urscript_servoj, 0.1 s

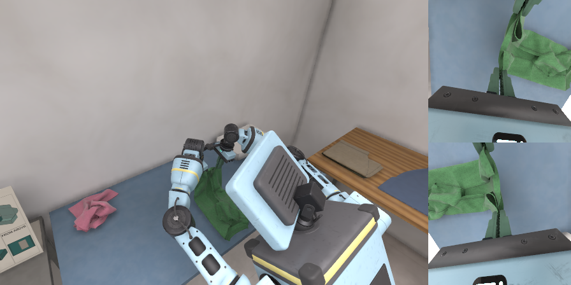R joints 132 15 -72 64 87 -97 -39, 653 -72 164, 17 18 -97, 99 -3 16, 4. L joints 134 11 -73 60 88 -95 -41, 660 50 167, 17 -19 -97, -98 -2 -17, 5. Torso joints 272. Base. Camera -3 481 911, 64 -51 -57, -61 -80 2
servoj([2.3116, 0.2590, -1.2581, 1.1206, 1.5167, -1.6893, -0.6833]) # right
rq_move(246) # right
servoj([2.3329, 0.1980, -1.2825, 1.0451, 1.5273, -1.6582, -0.7073]) # left
rq_move(244) # left
set_torso([0.272])
set_base([0.000, 0.000, 0.0000])

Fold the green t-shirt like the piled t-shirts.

servoj([2.3145, 0.2486, -1.2585, 1.0819, 1.5100, -1.6856, -0.7120]) # right
rq_move(255) # right
servoj([2.3362, 0.1743, -1.2842, 0.9930, 1.5188, -1.6526, -0.7349]) # left
rq_move(255) # left
set_base([-0.007, 0.002, 0.0006])
